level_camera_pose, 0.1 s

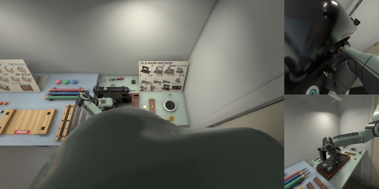R -278 911 366, 0 100 0, 96 0 29, 9, tips 23 36 128, 24 75 131, 8 53 76, -13 50 69. Base. Camera 982, 0 89 47, 100 0 0
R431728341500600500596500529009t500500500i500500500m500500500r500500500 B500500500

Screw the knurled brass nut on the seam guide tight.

R431728341500600500598500522000t499507498i501492497r500502499
